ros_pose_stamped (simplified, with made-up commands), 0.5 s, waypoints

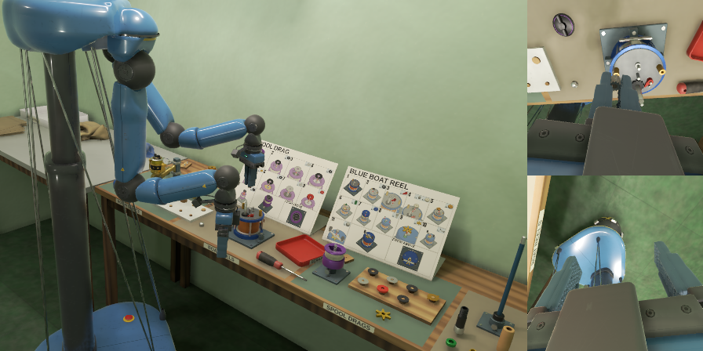R 316 -383 130, 0 0 -100, -36 -93 0, 94. L 513 -72 196, 0 0 -100, 26 -96 0, 12. Base. Camera -90 -1574 862, 37 85 -36, 93 -37 8
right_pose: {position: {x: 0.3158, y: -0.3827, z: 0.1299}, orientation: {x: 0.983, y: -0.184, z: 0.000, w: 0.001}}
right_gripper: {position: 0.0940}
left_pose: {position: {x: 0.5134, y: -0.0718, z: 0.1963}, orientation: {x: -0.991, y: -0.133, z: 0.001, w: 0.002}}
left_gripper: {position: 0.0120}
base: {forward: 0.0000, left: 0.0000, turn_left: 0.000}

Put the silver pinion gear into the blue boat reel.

right_pose: {position: {x: 0.3157, y: -0.3825, z: 0.1300}, orientation: {x: 0.983, y: -0.184, z: 0.003, w: 0.002}}
left_pose: {position: {x: 0.4992, y: -0.1268, z: 0.1715}, orientation: {x: -0.989, y: -0.151, z: 0.000, w: -0.001}}
left_gripper: {position: 0.0000}
base: {forward: -0.0001, left: 0.0005, turn_left: -0.001}
